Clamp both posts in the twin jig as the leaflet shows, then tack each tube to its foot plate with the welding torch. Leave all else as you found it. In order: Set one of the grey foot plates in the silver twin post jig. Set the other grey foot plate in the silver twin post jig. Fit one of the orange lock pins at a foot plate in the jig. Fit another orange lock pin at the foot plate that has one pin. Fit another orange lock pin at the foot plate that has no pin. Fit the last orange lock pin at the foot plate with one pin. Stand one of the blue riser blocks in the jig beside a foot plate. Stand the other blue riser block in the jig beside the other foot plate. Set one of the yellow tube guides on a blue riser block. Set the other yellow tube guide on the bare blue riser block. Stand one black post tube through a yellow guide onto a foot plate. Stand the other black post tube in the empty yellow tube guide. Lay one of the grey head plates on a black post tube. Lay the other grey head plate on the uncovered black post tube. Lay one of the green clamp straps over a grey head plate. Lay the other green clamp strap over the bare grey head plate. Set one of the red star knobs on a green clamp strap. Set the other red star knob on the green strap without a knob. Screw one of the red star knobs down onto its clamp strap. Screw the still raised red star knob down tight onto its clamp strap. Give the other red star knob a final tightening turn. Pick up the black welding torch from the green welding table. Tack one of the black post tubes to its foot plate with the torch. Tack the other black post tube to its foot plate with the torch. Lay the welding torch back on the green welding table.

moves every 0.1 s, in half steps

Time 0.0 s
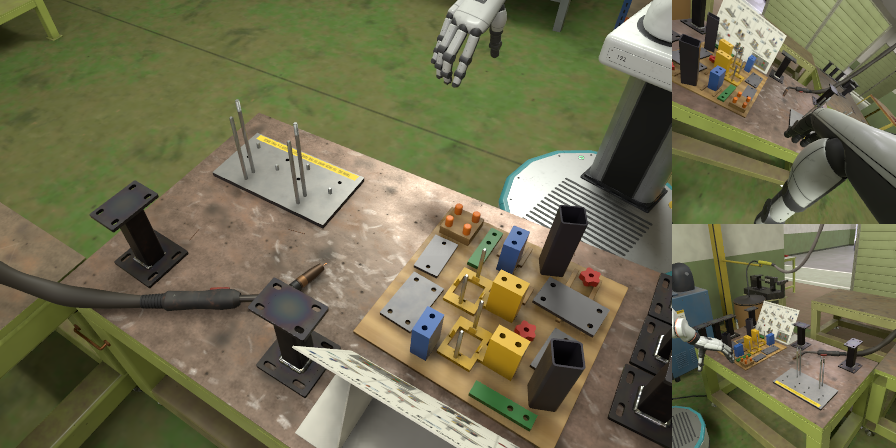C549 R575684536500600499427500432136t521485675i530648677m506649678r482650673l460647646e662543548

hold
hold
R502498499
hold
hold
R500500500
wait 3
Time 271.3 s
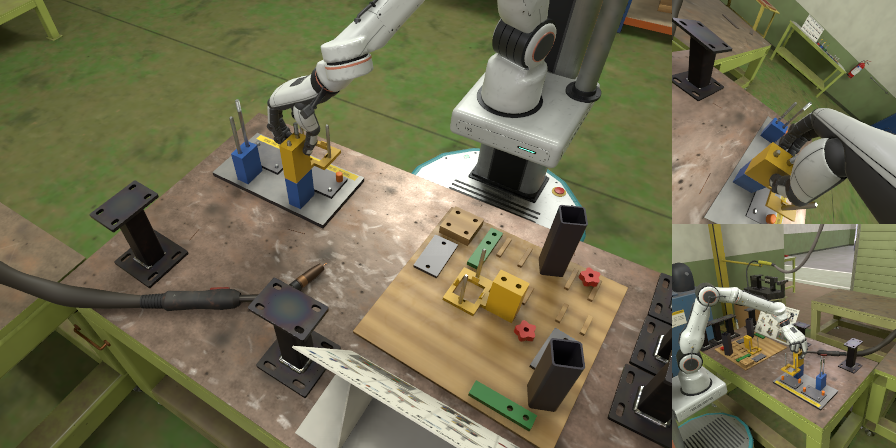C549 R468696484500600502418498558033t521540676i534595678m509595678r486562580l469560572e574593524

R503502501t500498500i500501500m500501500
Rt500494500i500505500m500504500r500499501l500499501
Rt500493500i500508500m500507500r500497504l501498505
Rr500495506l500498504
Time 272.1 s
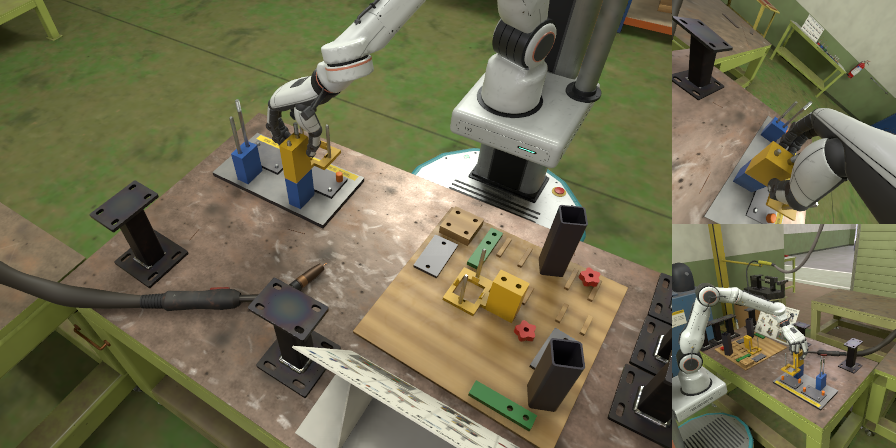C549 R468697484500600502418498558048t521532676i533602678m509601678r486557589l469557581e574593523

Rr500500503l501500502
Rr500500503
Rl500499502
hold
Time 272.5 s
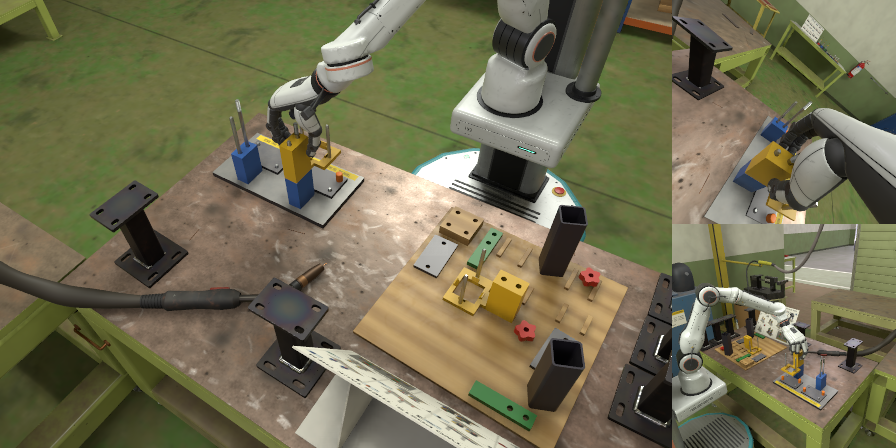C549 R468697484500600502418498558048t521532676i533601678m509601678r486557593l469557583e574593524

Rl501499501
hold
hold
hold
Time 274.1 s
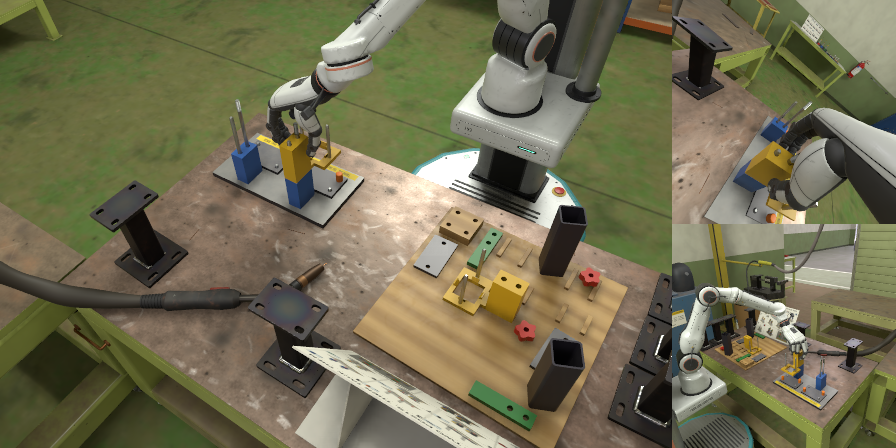C549 R468697484500600502418498558048t521532676i533601678m509601678r486557594l470556584e574593524

hold
hold
hold
R501474502t500495500i500505500m500505500
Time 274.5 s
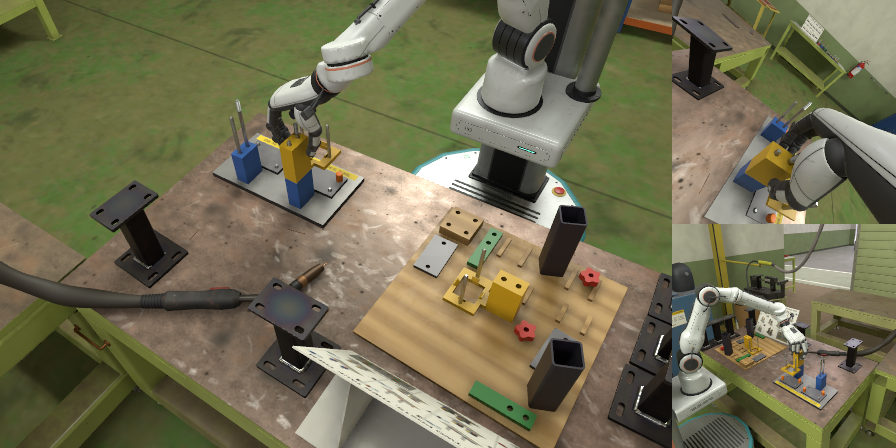C549 R468697484500600502418498558048t521532676i533601678m509601678r486557594l470556584e574593524

R503448501500496500500t500489500i500510500m500510500
R504430500500486500500t500488500i500512500m500512500
R505432497500474500500
R510436493500466500500
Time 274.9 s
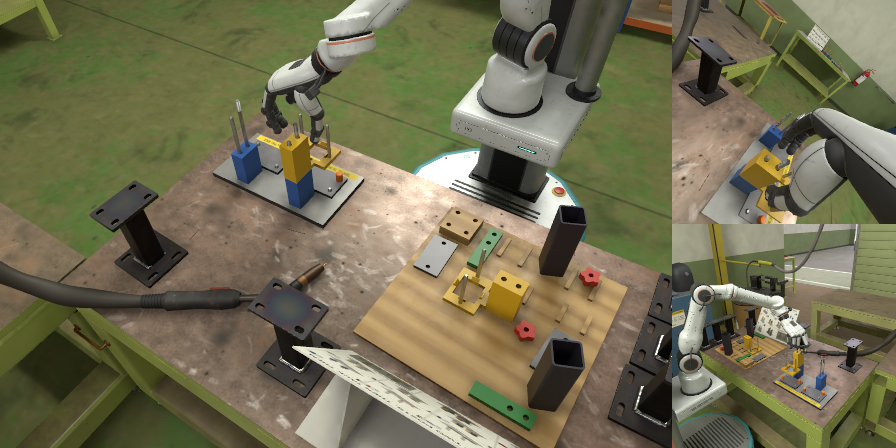C549 R468685483499600503413498549072t521520676i533613678m509613678r486557594l470556584e580591528

R517446489500462500500
R523456484500460500500
R527464478500460500500
R531472473499462498500
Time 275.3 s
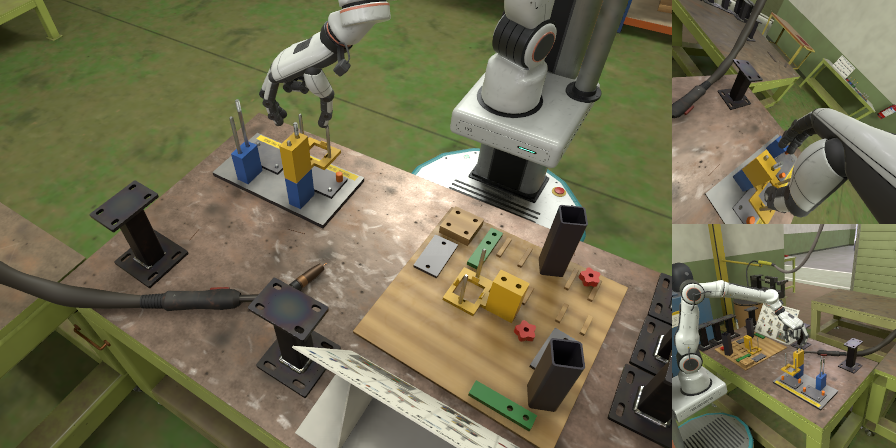C549 R473675480499600504402498521074t521519676i533614678m509614678r486557594l470556584e588587534

R537478471497462499500
R540486469497462499500
R541490466497462499500
R544494463496462497500
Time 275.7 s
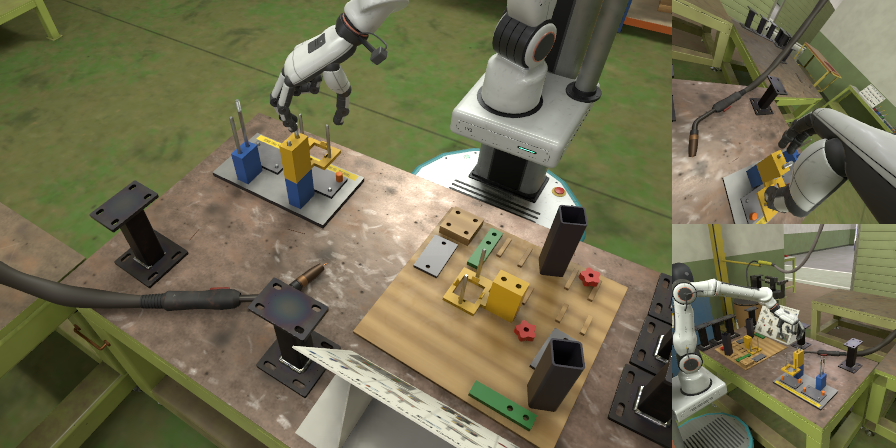C549 R481672473498600503400498492074t521519676i533614678m509614678r486557594l470556584e595586539

R548498461496462497500
R549500458496462497500
R549502458496462497500
R549504458496462497500
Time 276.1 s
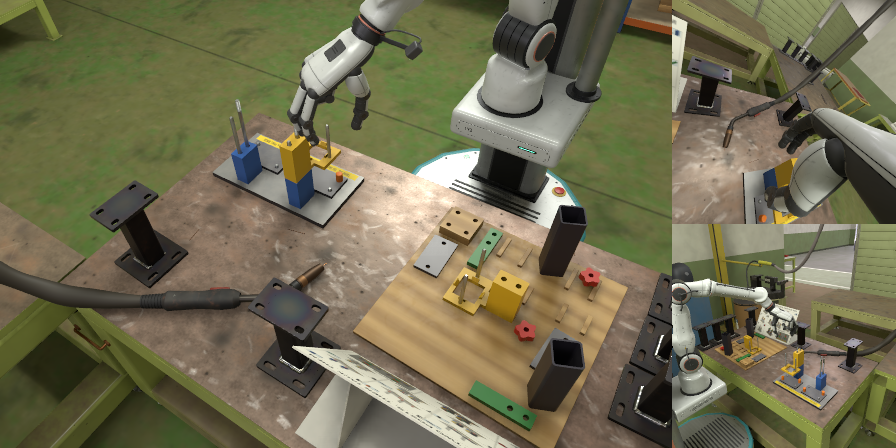C549 R492672464499600502407499464074t521519676i533614678m509614678r486557594l470556584e600585542

R551506459496460497500
R552506457496460497500
R552508457496462497500
R552508457496462497500
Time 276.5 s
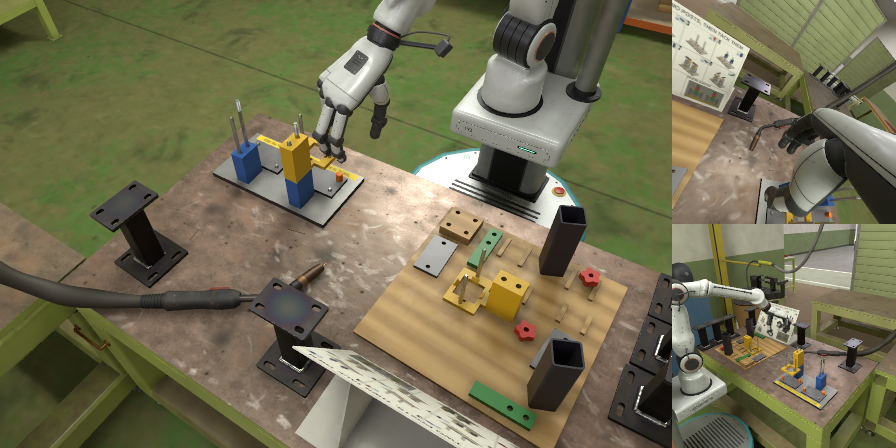C549 R503673455499600501422500437074t521519676i533614678m509614678r486557594l470556584e602585544

R553510458496462497500
R554510456497462499500
R554510456499462498500
R554510456498462496500
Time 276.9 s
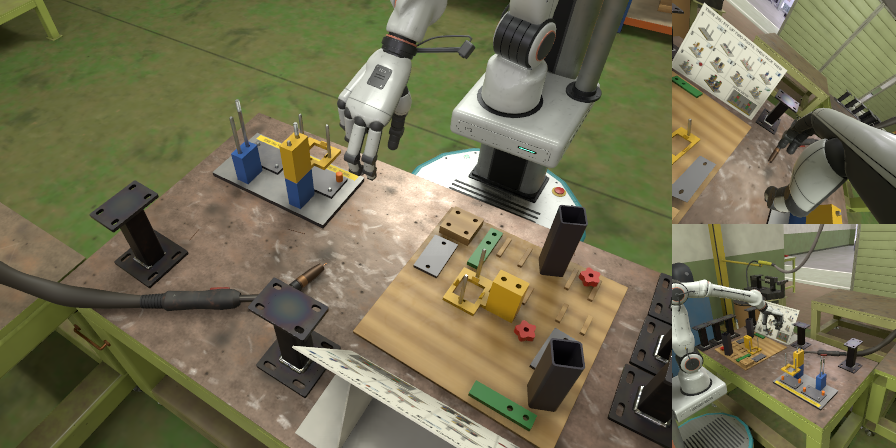C549 R514675446498600501443499418074t521519676i533614678m509614678r486557594l470556584e602585544

R554512456498460496500
R555512457498460496500
R557512457498462496500
R556514455498462496500
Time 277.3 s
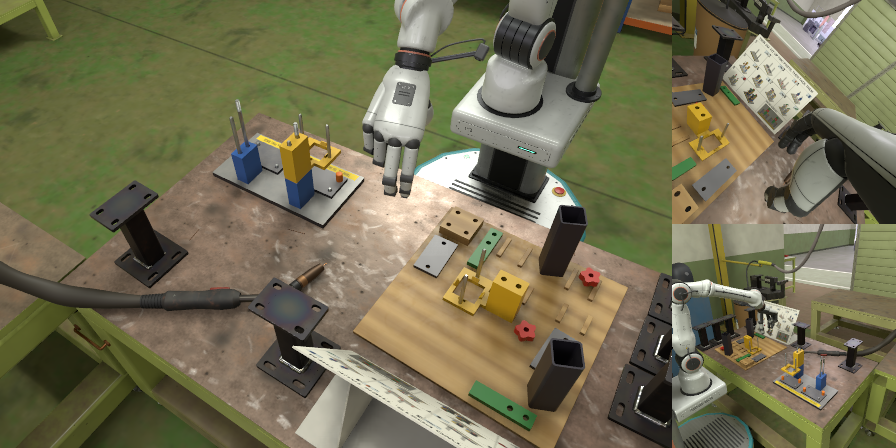C549 R526678436498600501470500405074t521519676i533614678m509614678r486557594l470556584e600585541

R556514455501462497500
R556514455501462497500
R556514455498462496500
R556518455498460496500
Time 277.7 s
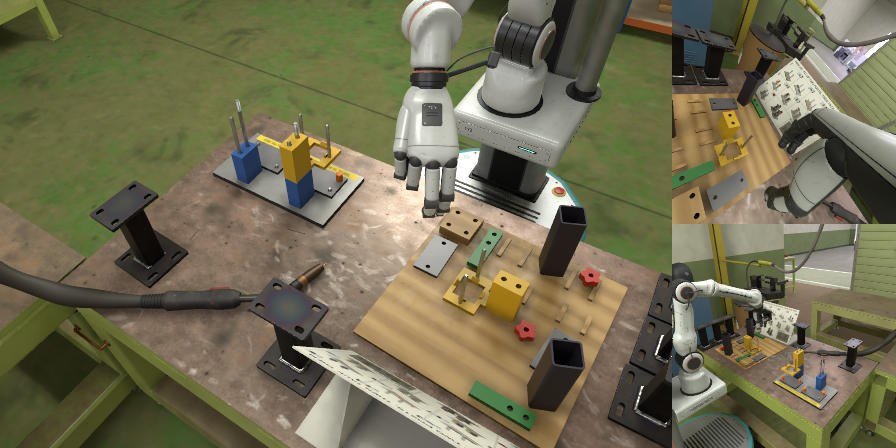C549 R538681427498600501499501400074t521519676i533614678m509614678r486557594l470556584e596586536

R556518455498460496500
R556520455500462496500
R554524456500462496500
R554528456498462496500
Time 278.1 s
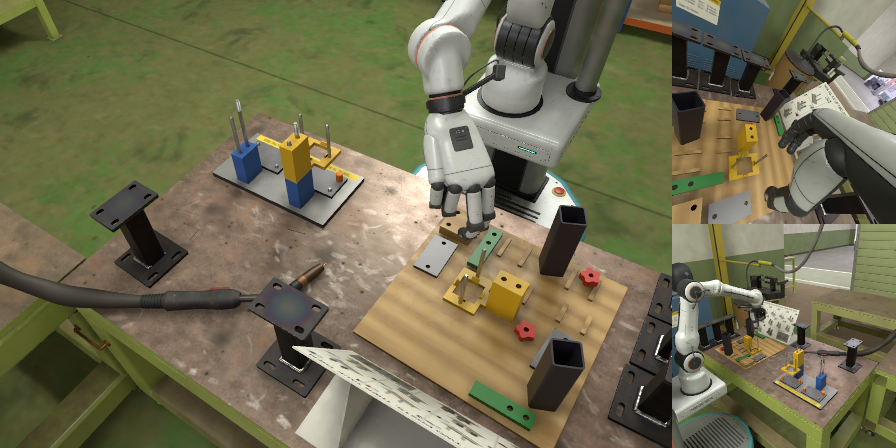C549 R550685417498600501528502404074t521519676i533614678m509614678r486557594l470556584e591588527

R554530456498462496500
R553534458498462496500
R551540459498460496500
R552546461499460498500
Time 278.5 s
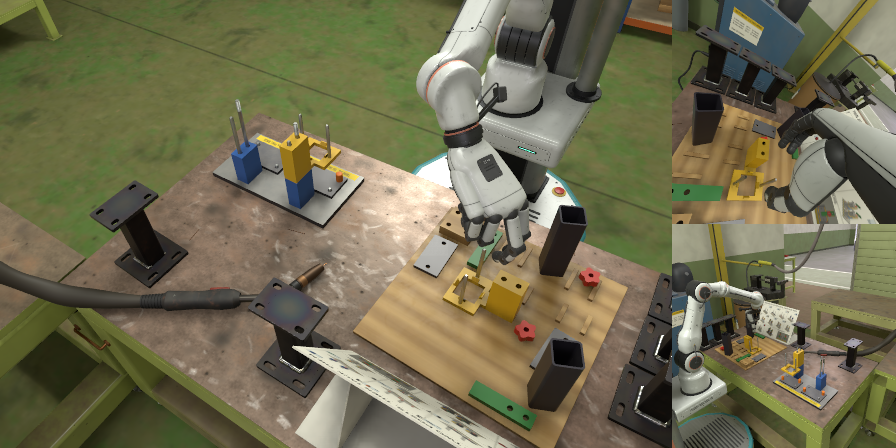C549 R560691409499600500552501414074t521519676i533614678m509614678r486557594l470556584e587592516

R550550462499462498500
R548554465499464498500
R542556468498466496500
R530552479498476496500
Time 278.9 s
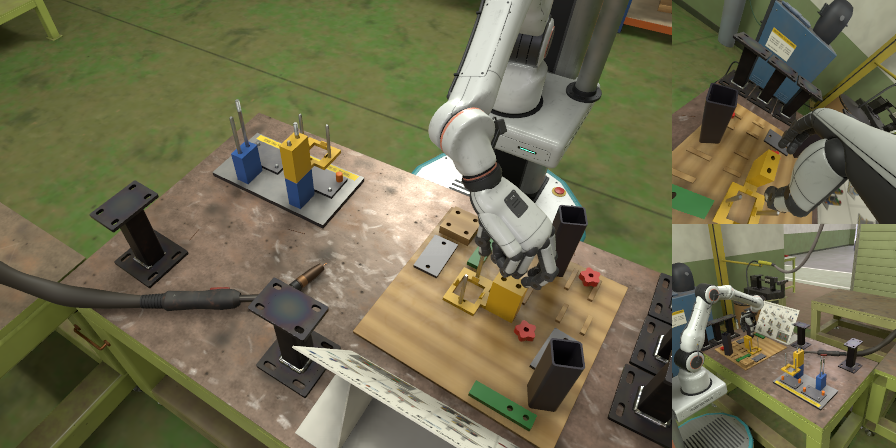C549 R570702400499600500574501433074t521519676i533614678m509614678r486557594l470556584e584599502

R515544490499488498500
R505524497
R501506502499500498500
hold
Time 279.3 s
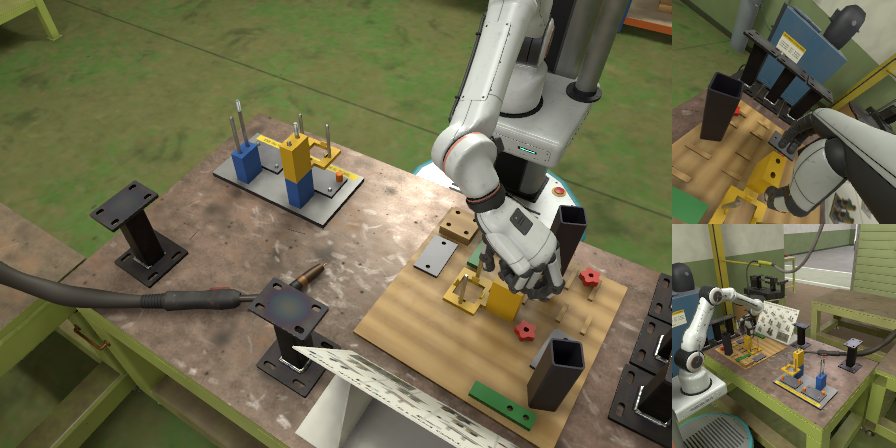C549 R574710398500600500580500440074t521519676i533614678m509614678r486557594l470556584e583602498

hold
hold
hold
hold
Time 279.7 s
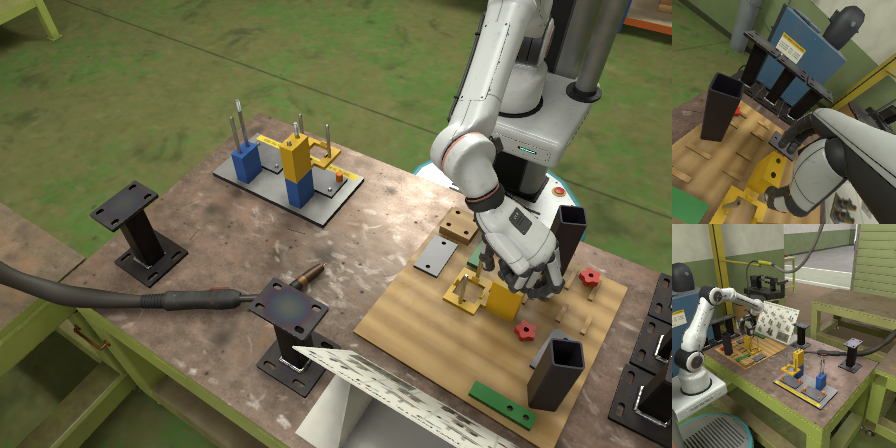C549 R574710398500600500580500440074t521519676i533614678m509614678r486557594l470556584e583602498

R496498502
hold
hold
hold
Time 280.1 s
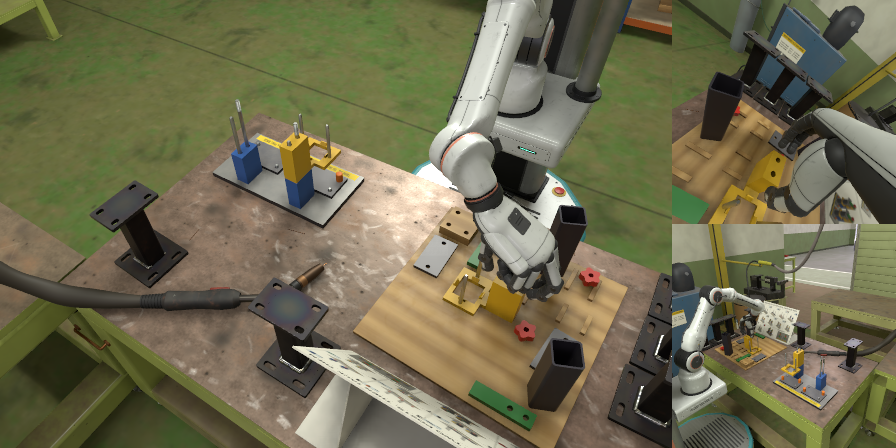C549 R573710398500600500580500440074t521519676i533614678m509614678r486557594l470556584e582602498

hold
hold
R501512502
R502528504
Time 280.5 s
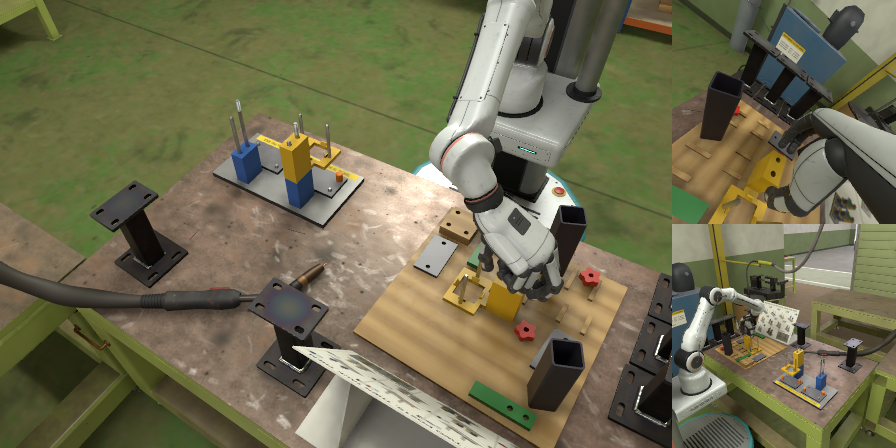C549 R573711398500600500580500440074t521519676i533614678m509614678r486557594l470556584e582603498

R504534503
R503528501
R501526502
R499522503
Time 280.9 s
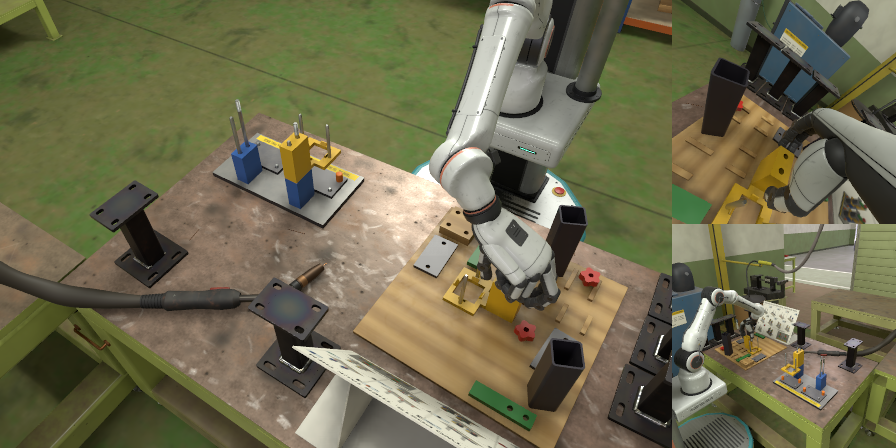C549 R574718398500600500580500440074t521519676i533614678m509614678r486557594l470556584e581605495

R499510503
hold
R501498502
hold
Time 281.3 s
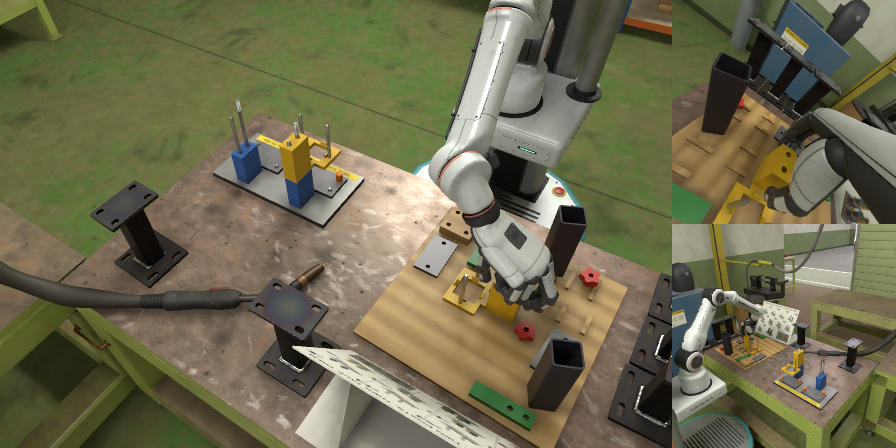C549 R574720398500600500580500440074t521519676i533614678m509614678r486557594l470556584e581605495

hold
hold
Rt500505500i500496500m500496500
Rt500511500i500490500m500490500
